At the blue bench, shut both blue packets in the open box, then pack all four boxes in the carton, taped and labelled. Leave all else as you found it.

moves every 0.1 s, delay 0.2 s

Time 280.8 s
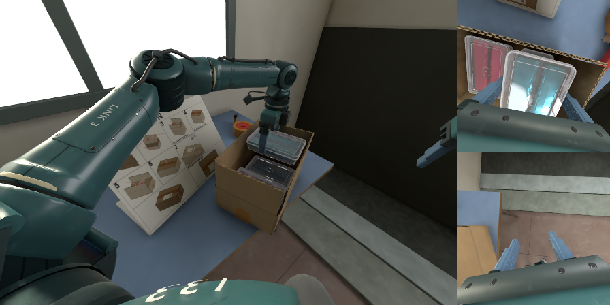C539 R610563312519594528582500443060e628536231 L533584365500600500554500584106e468524329 E523539

L500536500e503516502
L500529499e502515502
L500522499e501511501
L500516500e502507500
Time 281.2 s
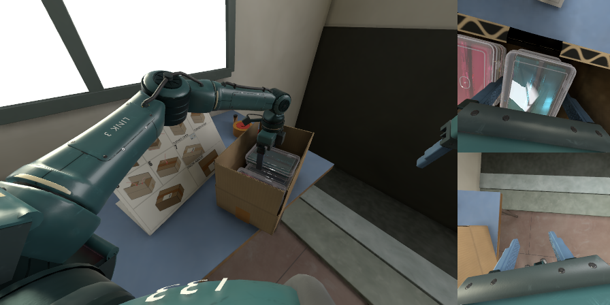C539 R610563312519594528582500443060e628536231 L533603365500600500554500584106e468533330 E523539

L500508500
hold
hold
L499503500500500500510
hold
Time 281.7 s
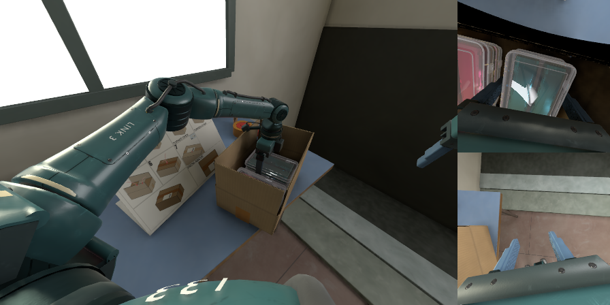C539 R610563312519594528582500443060e628536231 L534608365500600500554499584106e469536331 E523539

hold
hold
hold
hold
L500500500
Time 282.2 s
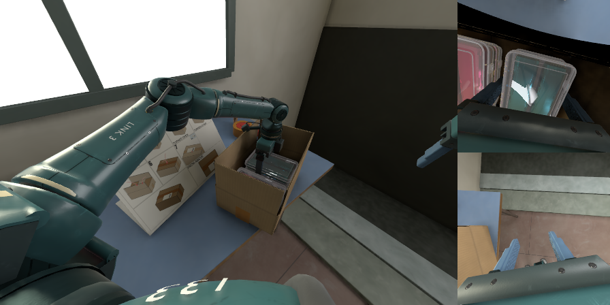C538 R610563312519594528582500443060e628536231 L534608365500600501554499584106e469536331 E523539

hold
hold
hold
R500500500500500500460 L500488500
R500500500500500500460 L500476500
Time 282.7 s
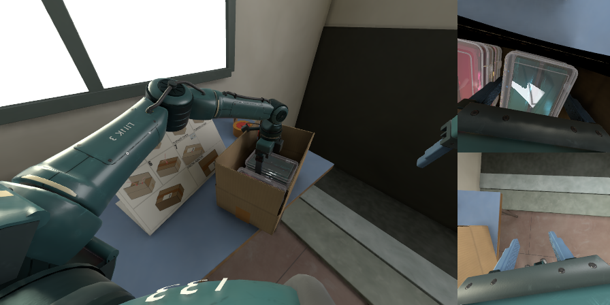C539 R610563312519594528582500443060e628536231 L533609365500600500554499584110e469536331 E523539

R500500500500500500460 L500470500
R500500500500500500460 L500469500
R500500500500500500460 L500463500
L501457500e501477495
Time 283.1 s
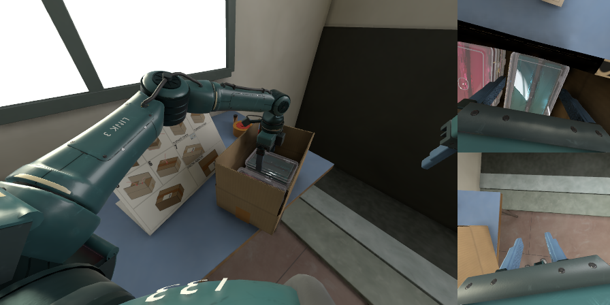C539 R610563312519594528582500443040e628536231 L533601365500600501554499584110e468532331 E523539

L500455501
L500454500
L500455500
L499458497499501500500
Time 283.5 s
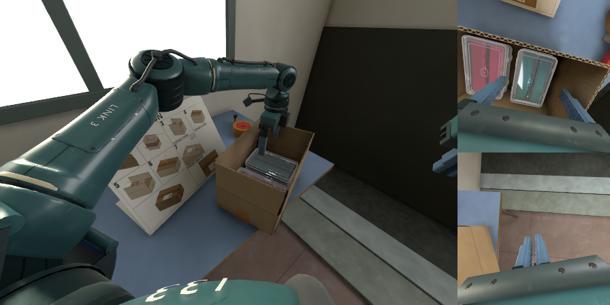C539 R610563312519594528582500443009e628536231 L534585365500600501554499584110e467523329 E523539

L488474484496508500500
L476490469494514500500e465487503
L470497460494518499500e456489503
L467498456495520499500e454493502
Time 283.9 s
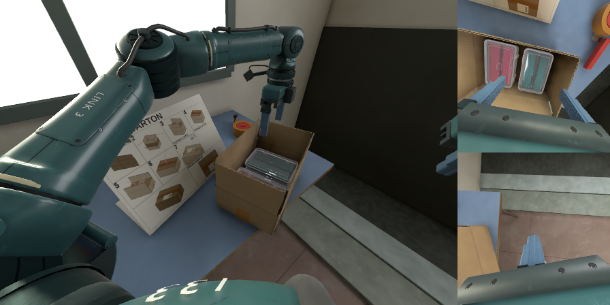C539 R610563312519594528582500443000e628536231 L531566362500600498559501581110e465517327 E523539

L466499455496521499500e454498500
L464499454497522498500e454498497
L462498453499522498500e454500494
L461498452501522498500e455500491
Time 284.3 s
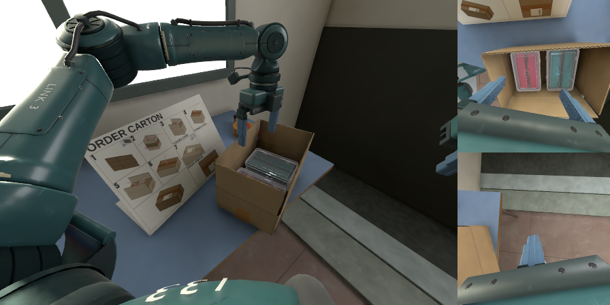C539 R610563312519594528582500443000e628536231 L517565343500600492580505560110e445513328 E523539

L460499452503523499500e457500488
L461500454504522499500e461501487
L469501463504517499500e469502488
L478501474504512500500
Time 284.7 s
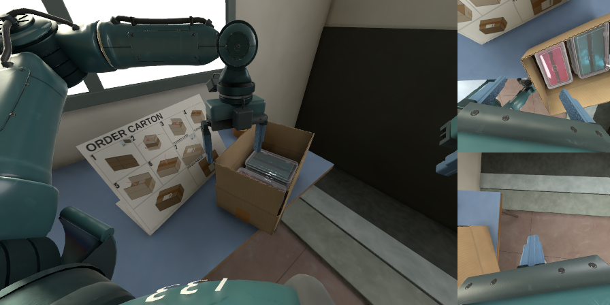C539 R610563312519594528582500443000e628536231 L502564326500600493594502535110e425513324 E523539

L488501486502507501500
L496501495
hold
hold
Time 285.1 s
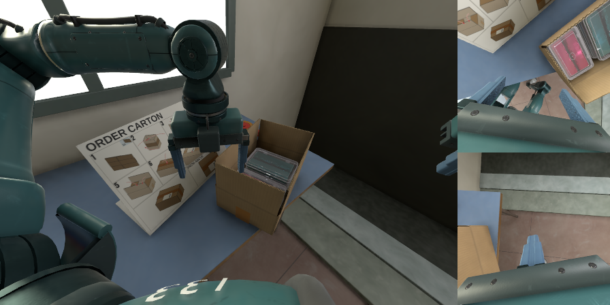C539 R610563312519594528582500443000e628536231 L490564312500600501599500512110e415513320 E523539

hold
B501498503
B503495507
B505492512
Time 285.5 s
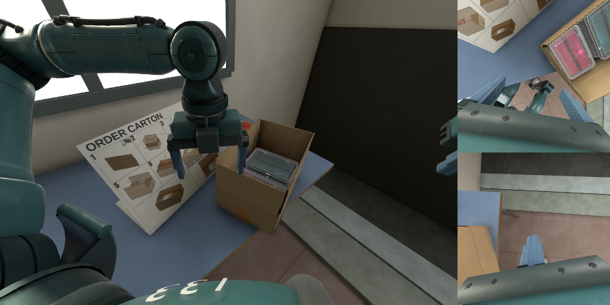C539 R610563312519594528582500443000e628536231 L490564311500600500599500511110e415513320 E523539

B507488516
B509485521
B512481525
B514479530
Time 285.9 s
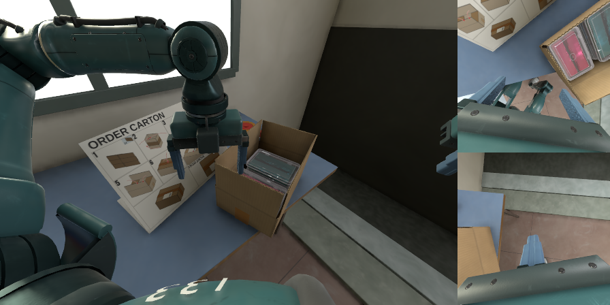C539 R610563312519594528582500443000e627536230 L490565311500600500599500511110e415513321 E523539

B515476534
B517474537
B518471540
B520469543
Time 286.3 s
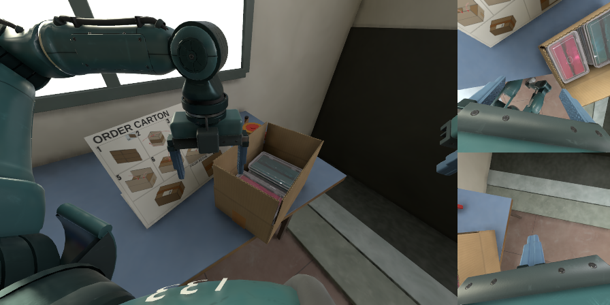C539 R610563312519594528582500443000e627536229 L490565311500600500599500511110e415513321 E523539

B521467546
B522466548
B523465550
B524465551
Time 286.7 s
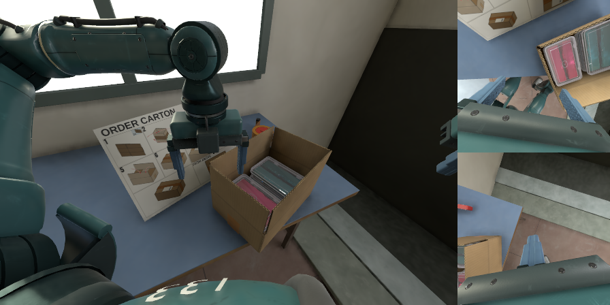C539 R610563312519594528582500443000e626536228 L490565311500600500599500511110e415513321 E523539

B524464552
B524463553
B524463553
B524463552
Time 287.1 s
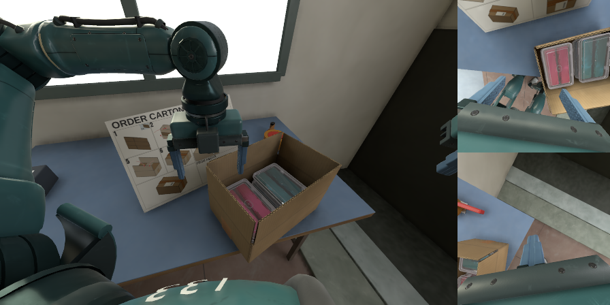C539 R610563312519594528582500443000e626536228 L490565311500600500599500511110e415513321 E523539

B524463551
B524464550
B523466548
B521468546
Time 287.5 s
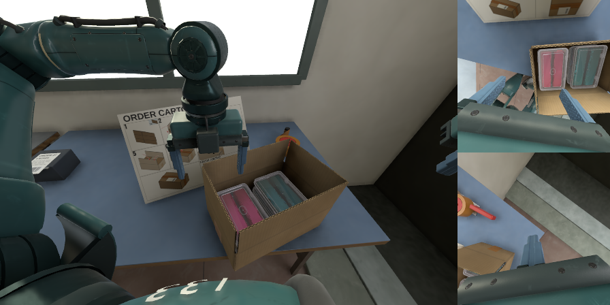C539 R610563312519594528582500443000e626536228 L490564311500600500599500511110e415513321 E523539

B520470543
B519471541
B517473537
B515476534
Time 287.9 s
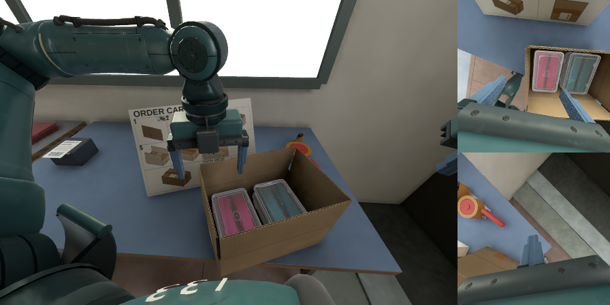C538 R610563312519594528582500443000e626536229 L490564311500600500599500511110e415513321 E523539

B513479530
B511482526
B509485521
B508488517
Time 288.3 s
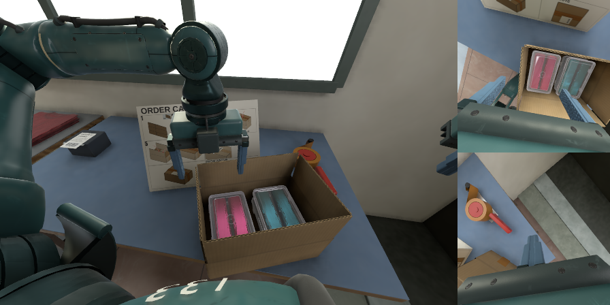C539 R610563312519594528582500443000e627536229 L490565311500600500599500511110e415513321 E523539

B506491512
B503495507
hold
hold
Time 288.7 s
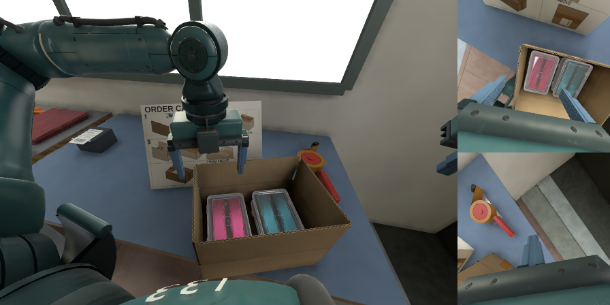C539 R610563312519594528582500443000e628536231 L490565311500600500599500511110e415513320 E523539

hold
hold
R493501502502490501500
R485502505504480502500
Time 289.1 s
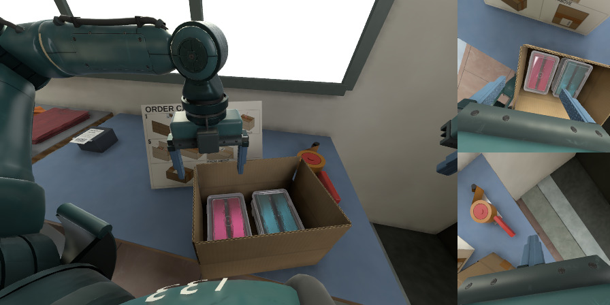C539 R610563312519594528582500443000e628536231 L490565311500600500599500511110e415513320 E523539

R479502506505472503500
R476502507506468504500
R475503506506467504500
R476502505506467504500
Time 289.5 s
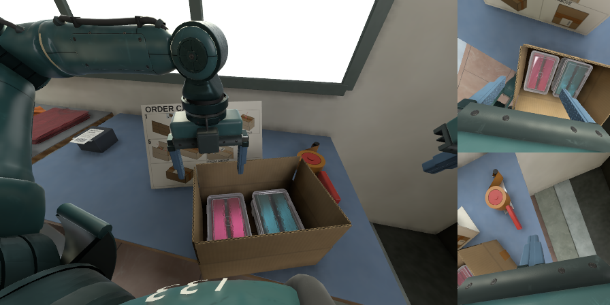C539 R603564314505592538596506473000e629538229 L490565311500600500599500511110e415513320 E523539

R477501505506469504500
R477502505506470504500e500506500
R477502504506470504500e500506504
R478502503506470503500e499506506
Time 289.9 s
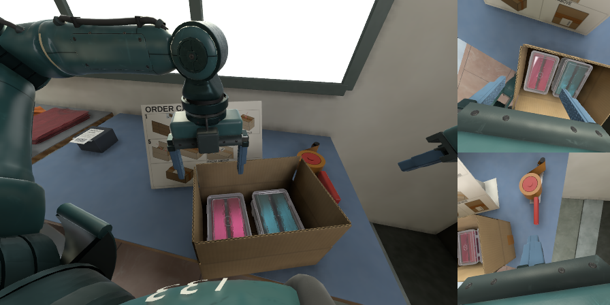C539 R592565316480588542597512522000e629542227 L490565311500600500599500511110e415513320 E523539

R478502503506470503500
R478502503505471503500
R479502502505471503500
R478502502506469504500
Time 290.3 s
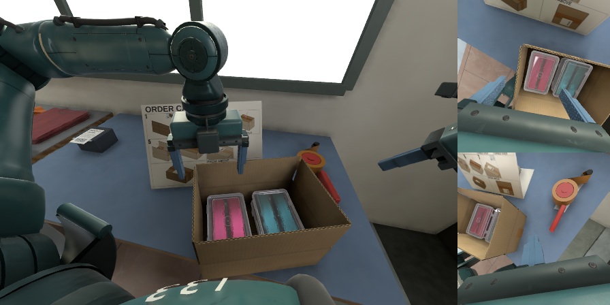C539 R582565318458583535577512563000e629544230 L490565311500600500599500511110e415513320 E523539

R478502501506468504500
R478502501506468503500
R478502501507467503500
R479503501506468504500e486505527
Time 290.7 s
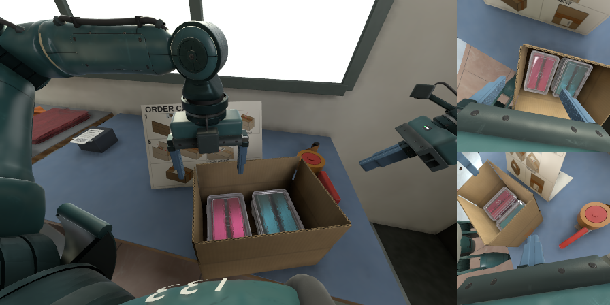C539 R573566318440578517538509592000e626549239 L490565311500600500599500511110e415513320 E523539

R483502500505473503500e487500524
R487501500504480502500
R493501500502490501500
hold
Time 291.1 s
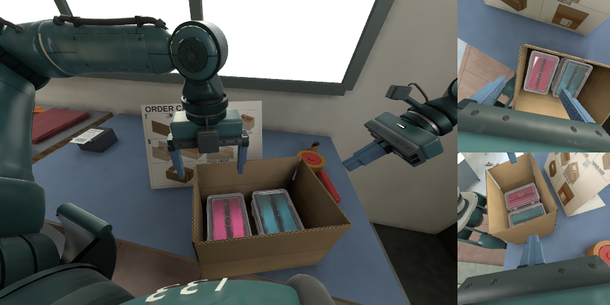C539 R564567318434575495494501600000e620551251 L490565311500600500599500511110e415513320 E523539

R500500500500500500500
hold
R499502500 L500502500
R495510499 L500511499
R490519498500499500500 L500522498500499500500
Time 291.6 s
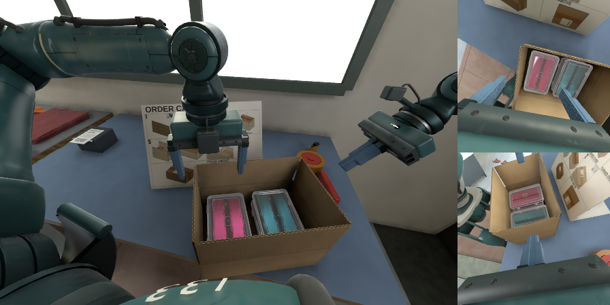C539 R563568319434574492489500599000e618551254 L490565311500600500599500511110e415513320 E523539

R487523499 L501527497
R487523499500499500500 L502526497500499500500
R486516498 L506519499500499500500
R483510497 L512512501
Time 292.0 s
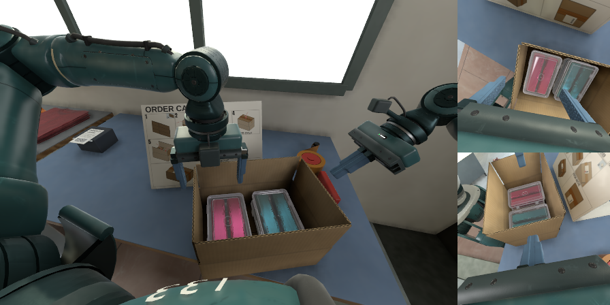C539 R559575318434574492488500599000e618555253 L490573310500600500599500512110e416516322 E523539

R478507497 L518507502
R474507497 L521505502
R473510496 L523506503
R475514496e495505505 L523508503e523498506
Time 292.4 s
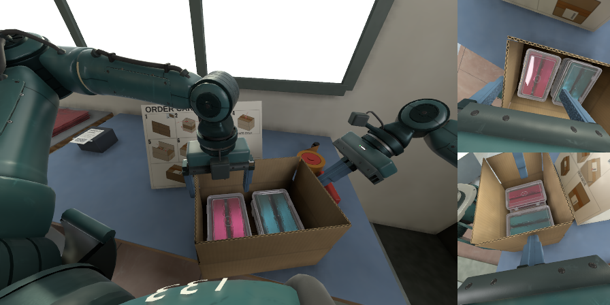C539 R551580317434574491487500599000e617558254 L495579311499600500599501513110e422518325 E523539

R479520497e496507503 L522511503e521499505
R486527498 L521513503
R495531499 L520514503
R502530500 L520516503
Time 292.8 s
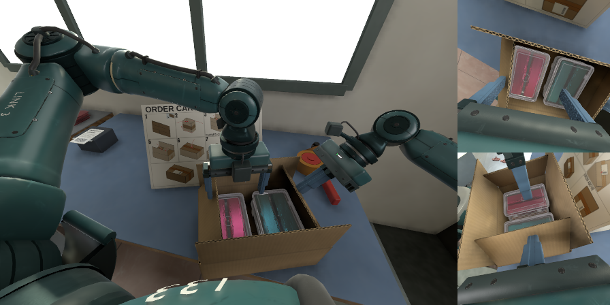C539 R542584316434574492487500599000e615561256 L503582312499600500599501513110e432517328 E523539

R504521500 L519521503
R504511500 L517525502
R503505500 L511524502
L506523501
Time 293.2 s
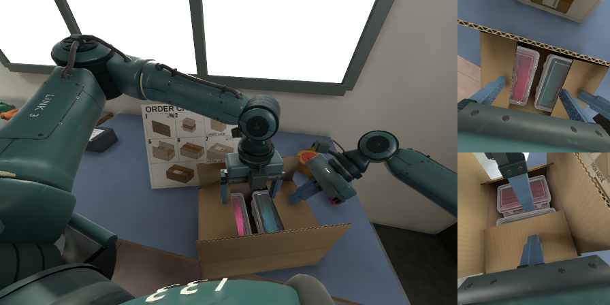C538 R540595316433574491487500599000e614566255 L512590313499600500599501513110e441520330 E523539

L503520501
L502517500
L501511500
hold
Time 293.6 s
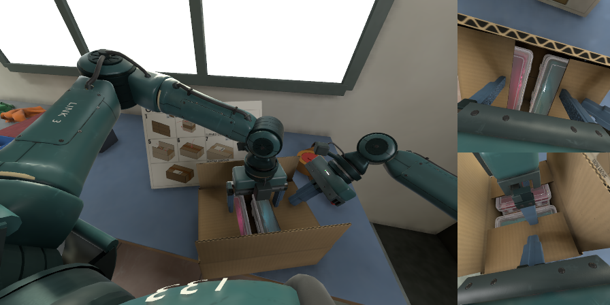C539 R540596315433574491487500599000e614566255 L515598313499600500599501513110e446525332 E523539

hold
L500505500
L500506500
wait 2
R517488495
R534475489
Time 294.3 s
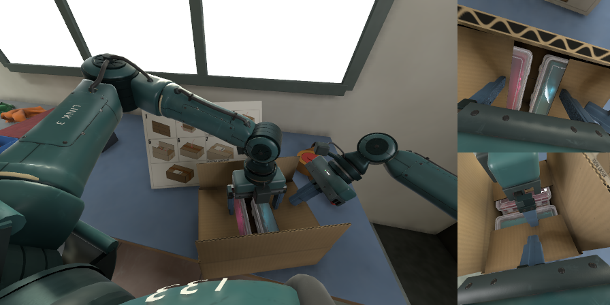C538 R540596316434574491487500599000e614566255 L516601313500600500599500513110e446526332 E523539

R540470487e518483479
R538472486e516484479
R533475478e516487474
R528478468e516489469
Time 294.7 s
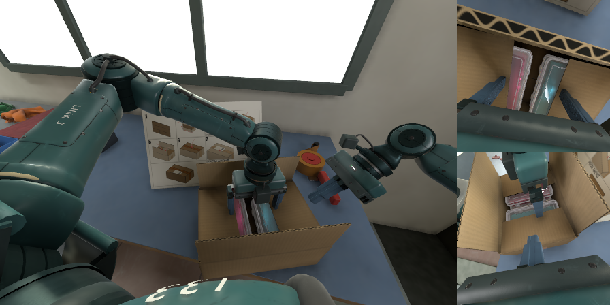C538 R552588312434574492488500599000e619561249 L516601314500600500599500513110e446526332 E523539

R519484460e516491462
R511490454e514492458
R507493451e512491453
R502494453
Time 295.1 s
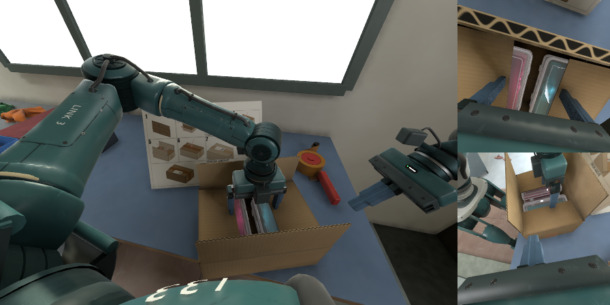C538 R563579301434574492487500599000e627556234 L516601313500600500599500513110e446526332 E523539

R482497467
R462501482
R452503494499499500500
R452503503
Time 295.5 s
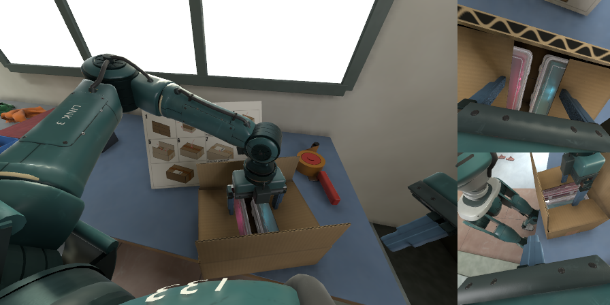C538 R563576279434575492488499599000e630553218 L516601314500600500599500513110e446526332 E523539

R462502515
R475502524
R485503530e489501533
R493507532
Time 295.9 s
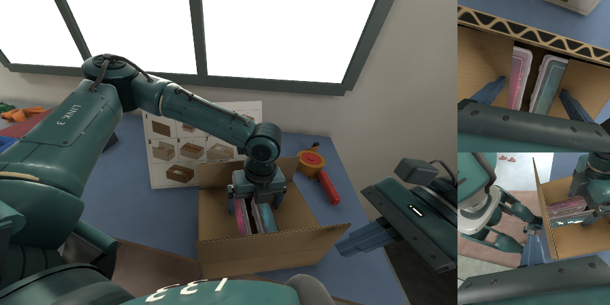C538 R543577280434575491487500599000e628557231 L516601313500600500599500513110e446526332 E523539

R496513532
R497520530
R497528524
R498533518
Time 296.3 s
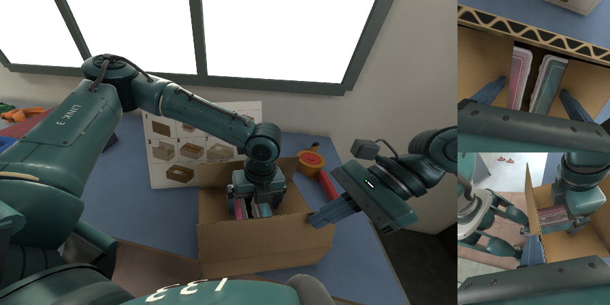C538 R539579293434574491486500599000e623558243 L516601314500600500599500513110e446526332 E523539

R499536511
R500536505 L500503501500500500485
R500525501 L499490501e498492498
L498476499e495485496
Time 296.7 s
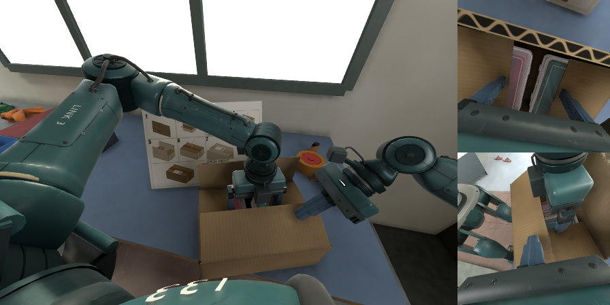C538 R537590301433574491487500599000e620564247 L516601313500600500599500513110e446526332 E523539

R501504498 L499472490e497482495
L500478480e503486496
L503487471e511490497
L504498467e517493498
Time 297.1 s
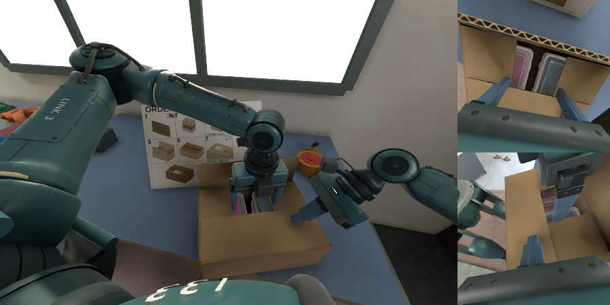C539 R537595302433574492487500599000e619566247 L515593311500600500599500513095e445521331 E523539

L504507474
L503514484
L501518492
L500517497
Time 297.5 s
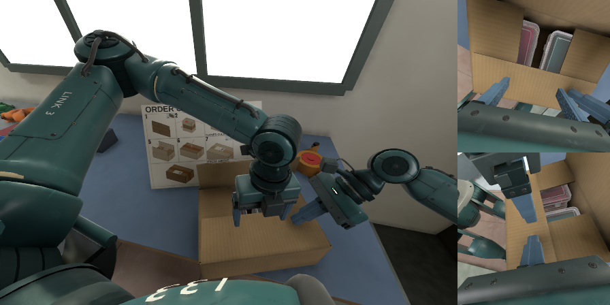C539 R537596302433574492487500599000e619566247 L517591299500600501599500513095e451518330 E523539

L500510499
L500504500
hold
hold
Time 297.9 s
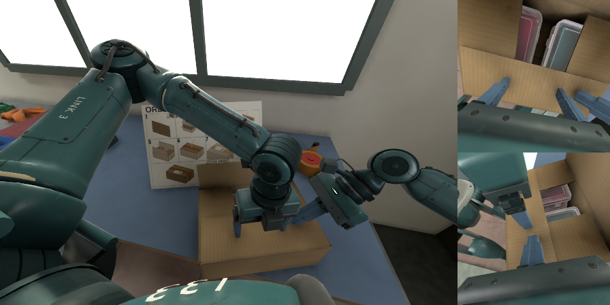C538 R537596302434574492487500599000e619566247 L517597297500600501599500513094e453521331 E523539

L500505500
L500506500
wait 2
R517492510
R533481521
R538474526e502483506
R537474527e500482509
R534475531e495484515
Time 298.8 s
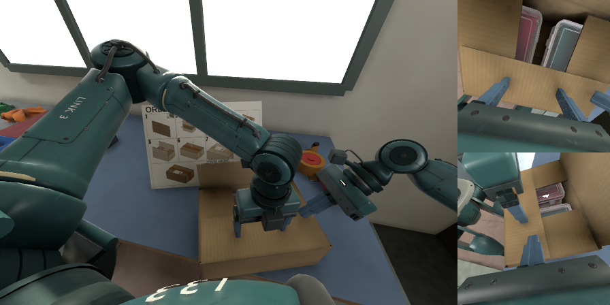C538 R544592306434574491487500599000e619564247 L517597297500600501599500513094e453521331 E523539

R528478535e490484521
R516483543
R503489549
R496492551501500500500
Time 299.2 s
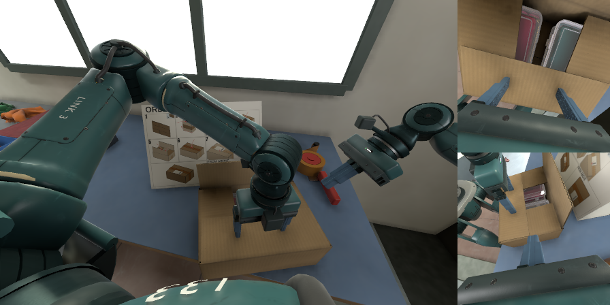C538 R559581320434574491487500599000e617556254 L517597297500600501599500513094e453521331 E523539

R493494549
R480496536
R464500520
R454502504e489501508
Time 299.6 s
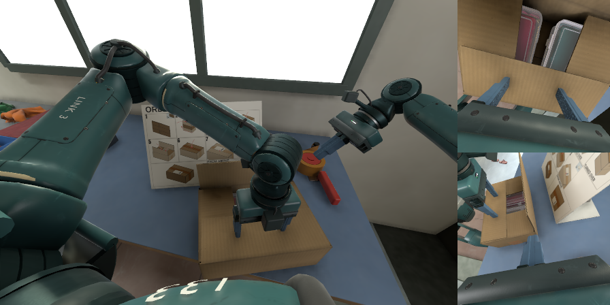C538 R559576341433574491486500599000e602550272 L517597297500600501599500513094e453521331 E523539

R453503491
R461503480
R473503472
R487504468
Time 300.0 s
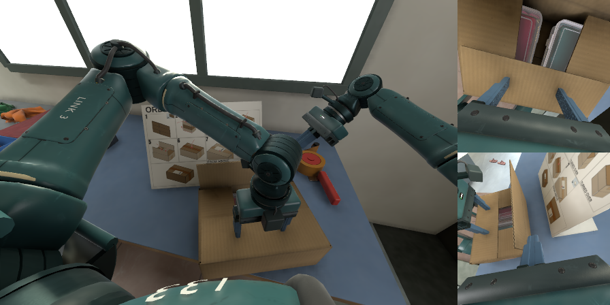C538 R543576344434574491486500599000e595550277 L517597297500600501599500513094e453521331 E523539

R499506466
R503512466e523509479
R503518468
R503525473498499500500
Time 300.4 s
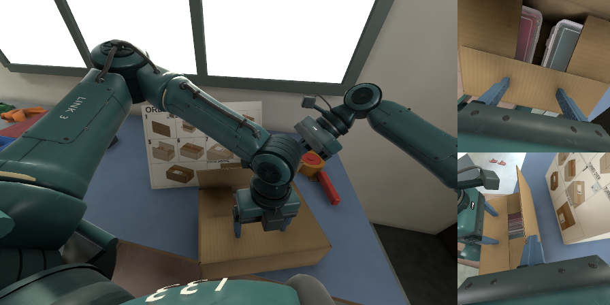C538 R534577333434575492487499599000e604555270 L517597297500600501599500513094e453521331 E523539

R502530478
R502535485
R501537492
R501526497
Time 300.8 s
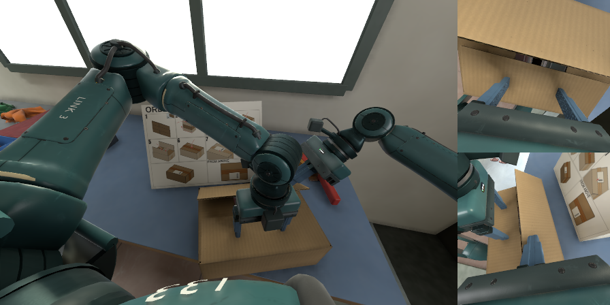C538 R535586320434574492487499599000e611561261 L517597297500600501599500513094e453521331 E523539

R500512500
hold
hold
R501503505 L501506503
